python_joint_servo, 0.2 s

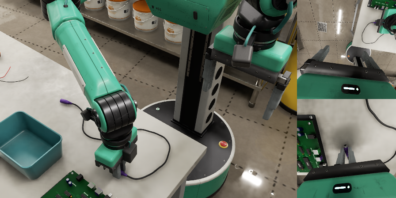R joints 85 -10 -105 58 -88 76 -32, 616 165 13, 1 -1 -100, -99 -17 -1, 12. L joints -26 125 32 114 119 -78 38, 493 365 287, 0 0 -100, 0 -100 0, 110. Torso joints 598. Camera 912 478 642, -59 -45 -67, -61 79 1
right.servo_j([1.475, -0.177, -1.825, 1.004, -1.535, 1.321, -0.551])
right.gripper.move(0.012)
left.servo_j([-0.461, 2.177, 0.551, 1.983, 2.069, -1.369, 0.663])
left.gripper.move(0.110)
torso.move(0.598)

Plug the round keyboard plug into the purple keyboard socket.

right.servo_j([1.485, -0.163, -1.820, 1.031, -1.543, 1.311, -0.686])
right.gripper.move(0.000)
